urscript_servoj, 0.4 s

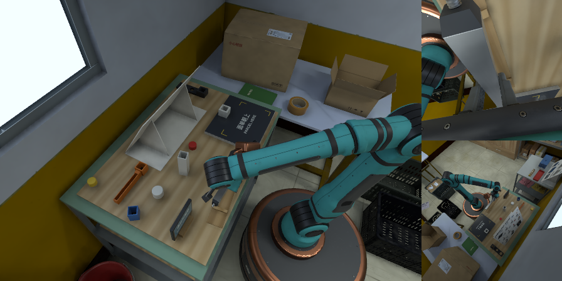R joints -32 -14 124 -20 86 130, 422 138 103, -3 -42 -91, 100 -6 0, 25. Base. Camera 297 618 959, 25 -58 -78, -90 -43 4
servoj([-0.5610, -0.2453, 2.1566, -0.3457, 1.4954, 2.2669])
rq_move(198)
set_base([0.000, 0.000, 0.0000])

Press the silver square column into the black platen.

servoj([-0.2986, -0.2976, 2.0553, -0.1470, 1.4886, 2.2176])
rq_move(254)
